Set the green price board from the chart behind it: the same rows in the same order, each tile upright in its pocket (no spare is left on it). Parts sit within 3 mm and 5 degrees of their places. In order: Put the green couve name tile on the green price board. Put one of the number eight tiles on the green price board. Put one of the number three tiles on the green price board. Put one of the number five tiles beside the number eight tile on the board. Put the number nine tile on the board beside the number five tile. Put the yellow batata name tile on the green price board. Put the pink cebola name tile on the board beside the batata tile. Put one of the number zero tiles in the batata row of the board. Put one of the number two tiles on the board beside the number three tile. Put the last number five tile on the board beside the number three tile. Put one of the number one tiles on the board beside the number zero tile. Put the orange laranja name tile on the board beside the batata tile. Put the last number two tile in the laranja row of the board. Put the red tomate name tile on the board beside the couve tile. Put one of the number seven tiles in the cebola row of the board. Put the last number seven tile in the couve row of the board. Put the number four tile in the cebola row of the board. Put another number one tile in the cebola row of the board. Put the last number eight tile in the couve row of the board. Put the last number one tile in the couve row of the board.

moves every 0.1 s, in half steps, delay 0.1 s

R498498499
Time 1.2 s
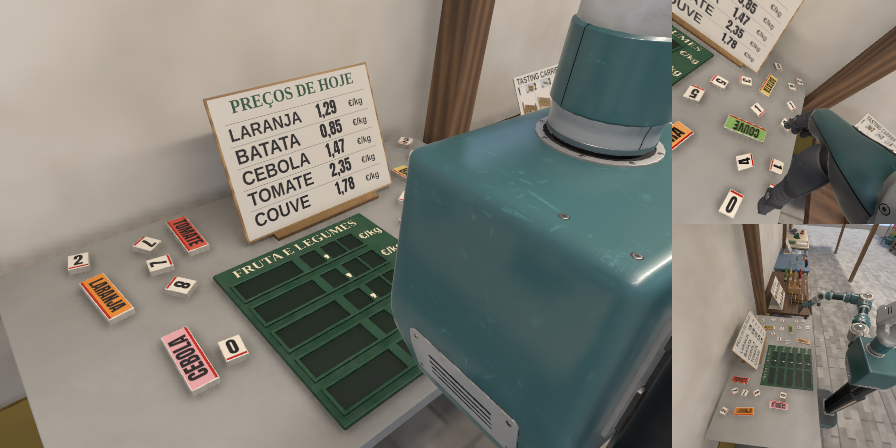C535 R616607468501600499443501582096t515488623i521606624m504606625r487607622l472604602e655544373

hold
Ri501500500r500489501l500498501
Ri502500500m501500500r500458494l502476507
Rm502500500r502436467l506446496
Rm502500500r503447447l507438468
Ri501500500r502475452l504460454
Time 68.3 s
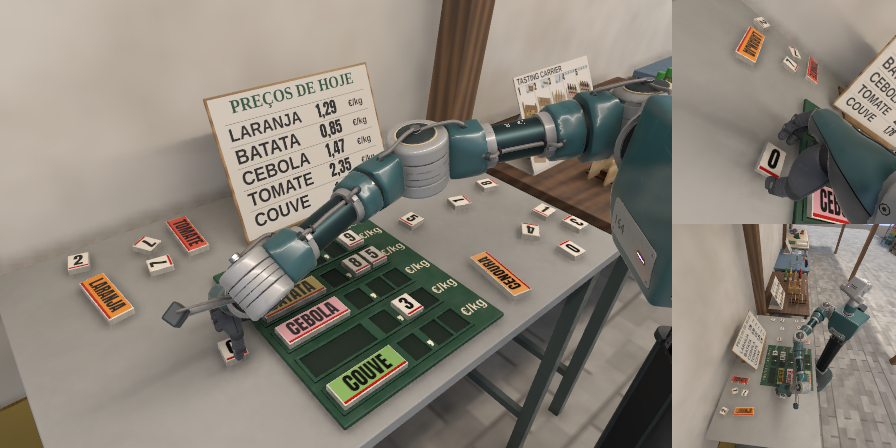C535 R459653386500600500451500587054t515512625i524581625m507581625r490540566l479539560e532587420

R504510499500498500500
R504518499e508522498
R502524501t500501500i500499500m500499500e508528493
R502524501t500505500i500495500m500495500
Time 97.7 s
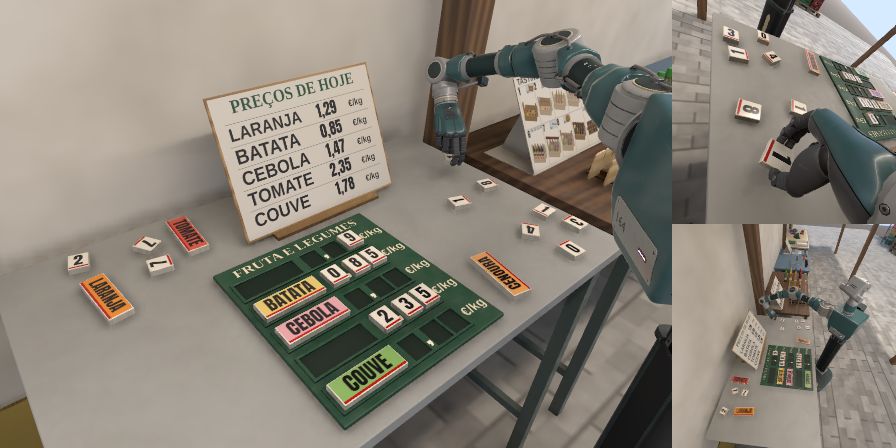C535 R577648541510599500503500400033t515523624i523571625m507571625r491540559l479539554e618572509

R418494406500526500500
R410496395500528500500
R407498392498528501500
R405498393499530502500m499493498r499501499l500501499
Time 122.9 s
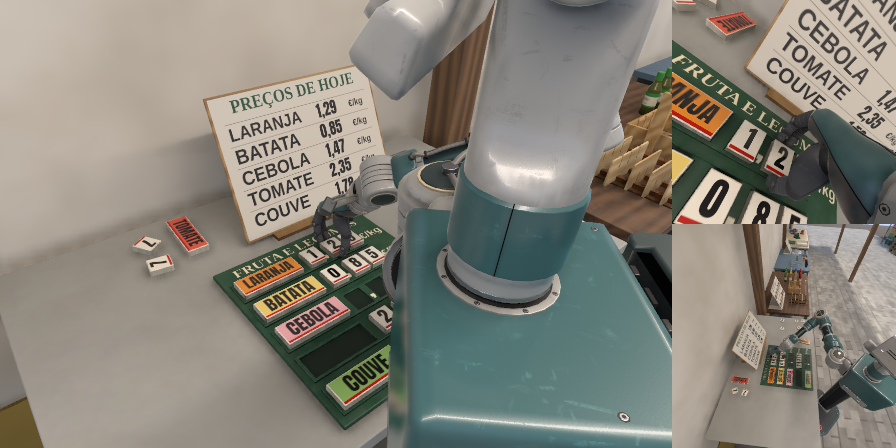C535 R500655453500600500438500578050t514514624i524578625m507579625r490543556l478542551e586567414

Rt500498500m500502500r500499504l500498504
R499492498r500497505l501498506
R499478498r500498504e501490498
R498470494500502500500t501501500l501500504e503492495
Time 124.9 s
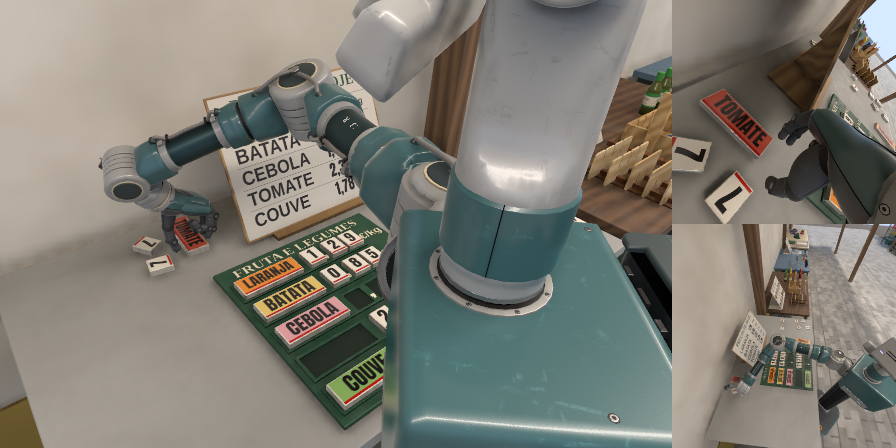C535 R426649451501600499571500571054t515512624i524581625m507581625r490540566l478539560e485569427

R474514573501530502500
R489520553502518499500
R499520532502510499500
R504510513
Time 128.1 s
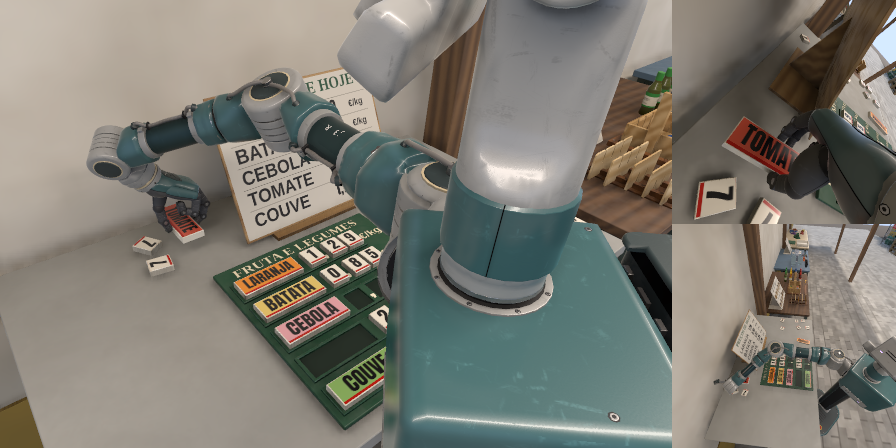C535 R422646453500600500574500568041t515518624i523575625m506574625r491540560l479539554e481569424

R498494375500462500500e512482507
R499498363500458500500i499493499r500501498l500501498e498484499
R498498359500456500500e489488493
R497498357499454498500e479492485
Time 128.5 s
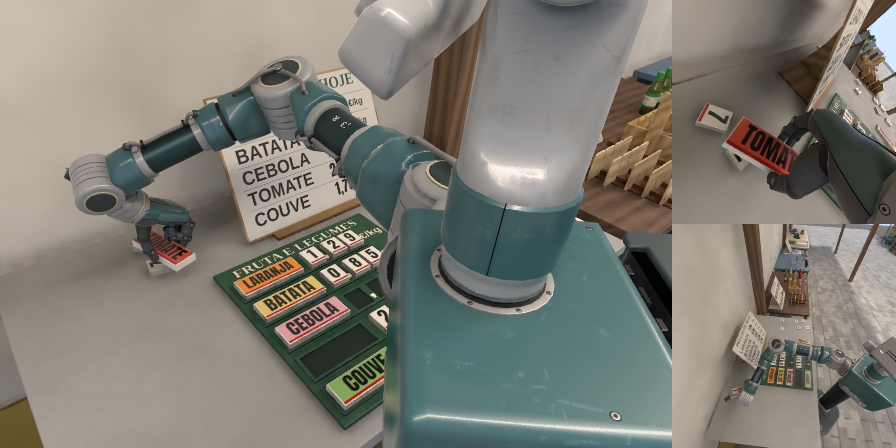C535 R421645426500600500551500586041t515518624i523575625m506574625r491541557l479540552e482565425

R498500359499454498500t501513498r499501499l500501499e468494478
R500498358498454501500e463494473
R498498359498456501500e454498466
R500500358500456500500i500494499m500493499r500502499l500501500e448496457
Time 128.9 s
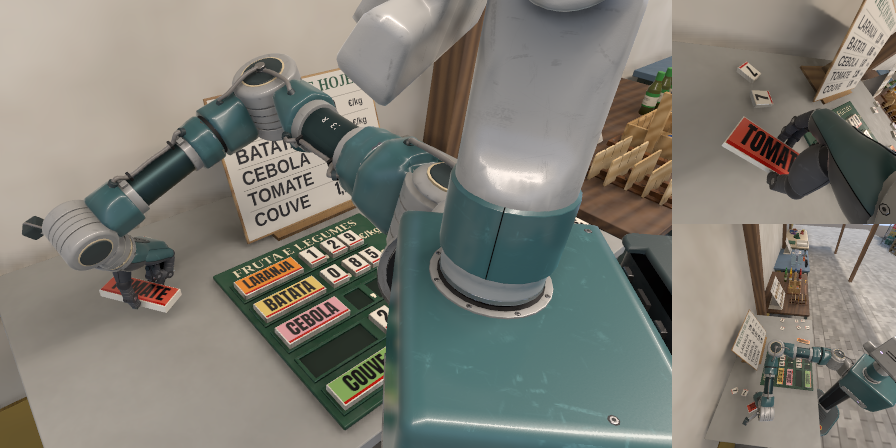C535 R420645398500600500520500598041t516518624i523575625m506574625r490541556l478541551e474564419

R498500359500456500500
R498498361500456500500
R498498367499458498500e445500441
R499500385498464499500e451498441
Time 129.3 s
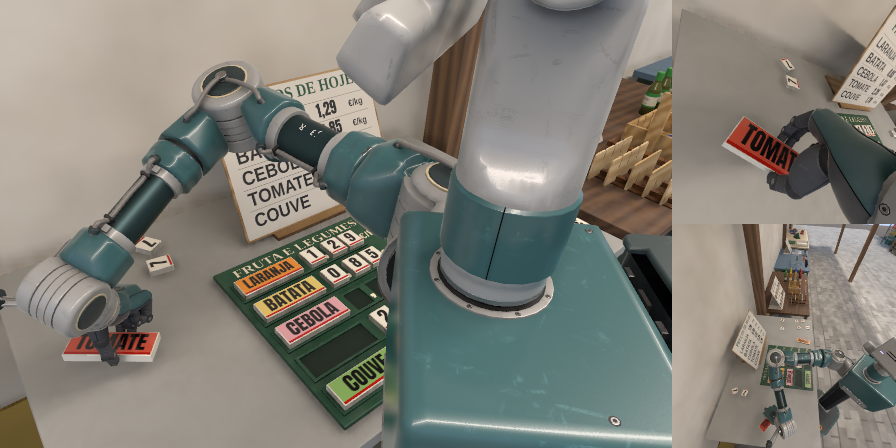C535 R420645369500600501489499599041t516518624i524575625m507574626r490543556l478542551e462564407

R499498406498470501500t501512498m499494498
R500498437498480501500
R501498462500488500500i499495499
R503500480500494500500
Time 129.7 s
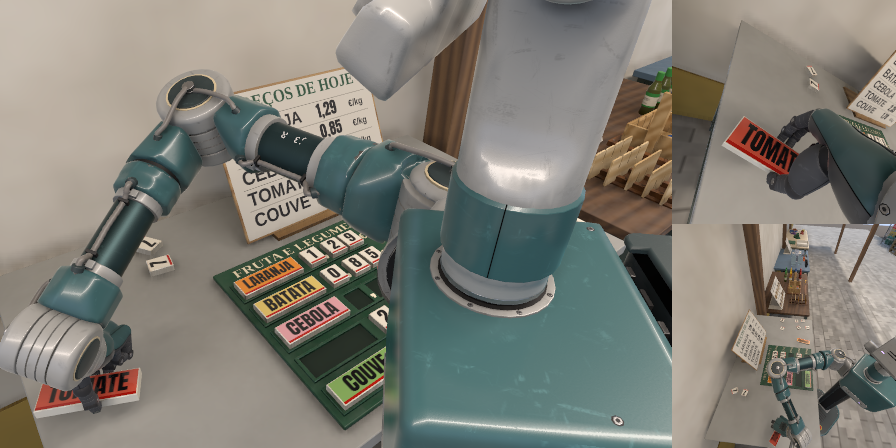C535 R419645355500600500474500597042t516518624i524575625m506574625r490543556l478542551e456564399

Rt501513498i499494499
R501498498m500493498
Rt501514497i500493499
R502498499 B499499500
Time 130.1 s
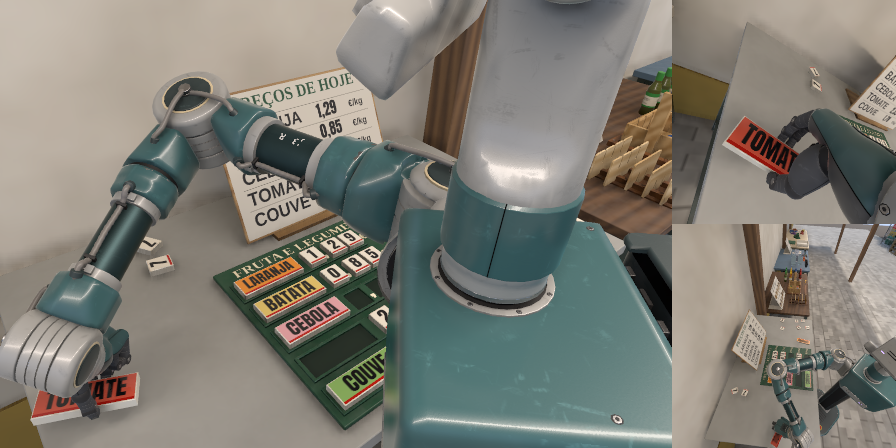C535 R419645354501600500473500596041t516518624i523575625m506574625r490543556l478542551e455564399

B496496500
B491491500
B484484500
Rt500515498i499493499 B477477500
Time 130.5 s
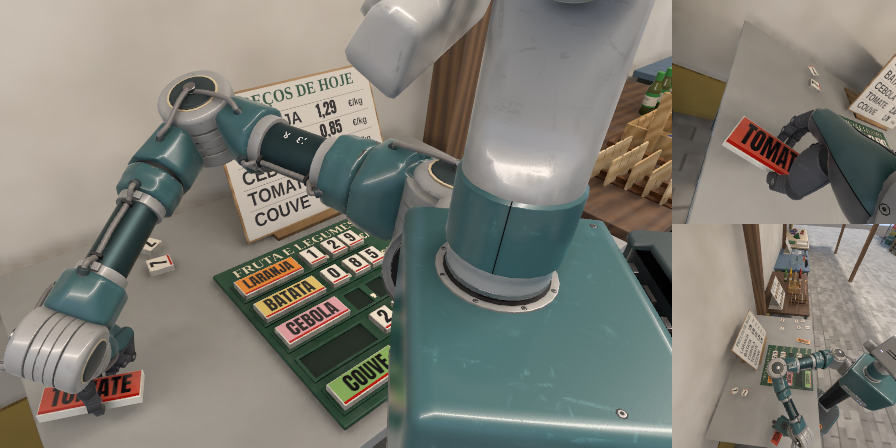C535 R423645357501600500473500596041t516518624i524575625m506574625r490543556l478542551e459564402

B470470499
B464465499
B459460499
B456456500
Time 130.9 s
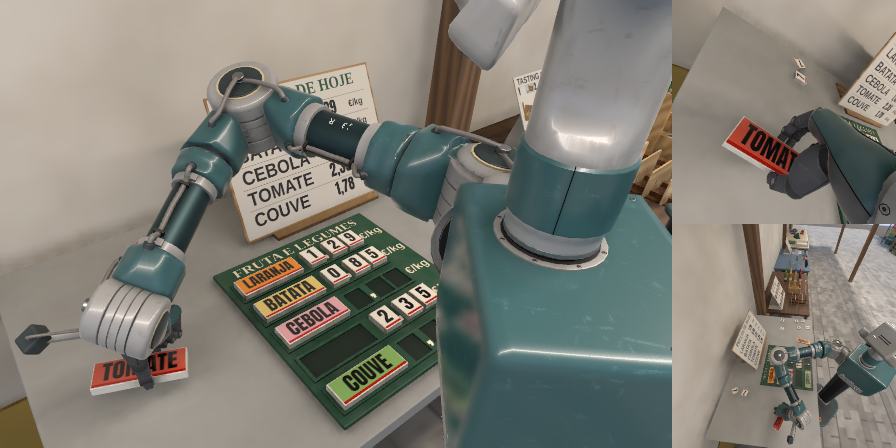C535 R439645370501600500473500596041t516518624i523575625m506574625r490543556l478542551e475564414

Rt501514498 B453453500
Rt501513498i499494499 B450451499
Rm500494499 B448449499
B448448499
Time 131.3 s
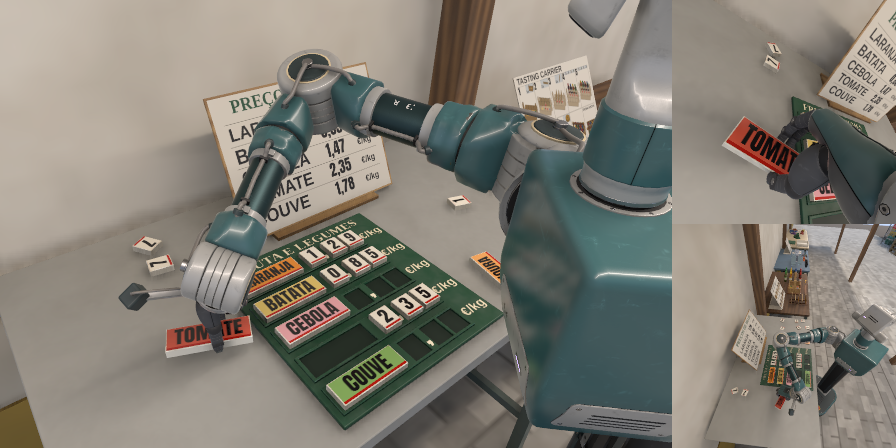C535 R461645388501600500473500596041t516518624i523575625m506574625r490543556l478542551e497564432

Ri500494499 B449449500
B450450499
B452453499
B455456499
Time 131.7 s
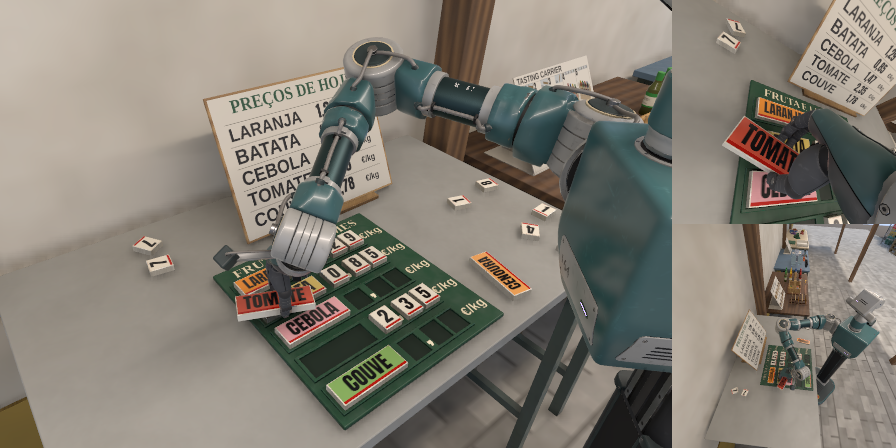C535 R484645406500600500473500596042t516518624i524575625m506574626r490543556l478542551e520564450

Rt500512498 B460460500
B465465500
B470470500
Ri499495499 B476476500
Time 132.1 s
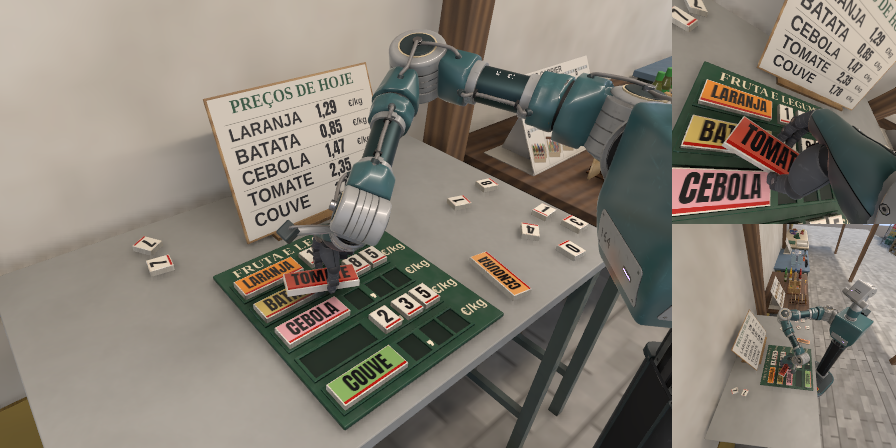C535 R501645420500600500473500596042t515518624i524575625m506574626r490543556l478542551e537564464

B483483500
B490490500
hold
hold
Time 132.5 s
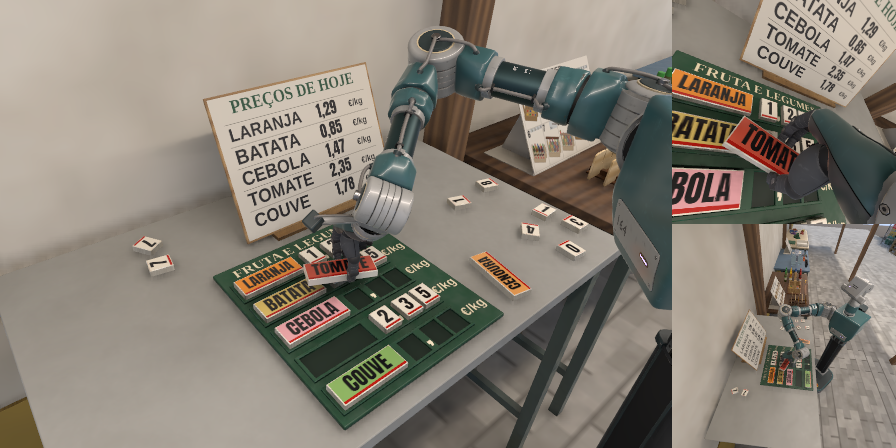C535 R507645424500600500473500596042t515518624i523575625m506574626r490543556l478542551e543564468

hold
hold
hold
hold
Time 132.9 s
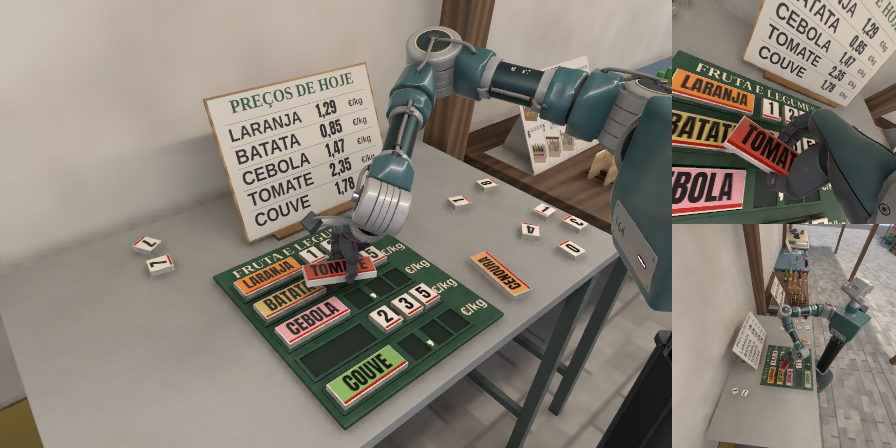C535 R506645424501600500473500596042t515518624i523575625m506574626r490543556l478542551e543564468

hold
hold
R502500487500496500500
R502502472500492500500
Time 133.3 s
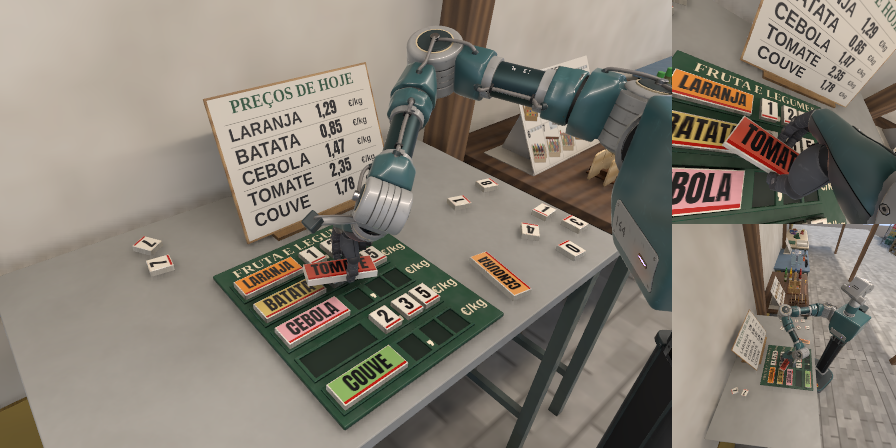C535 R506645423501600500473500596042t515518624i523575625m506574626r490543556l478542551e543564468

R501504448500484500500
R499508425500476500500
R499510400500468500500e465506431
R500512387501462502500e462506422
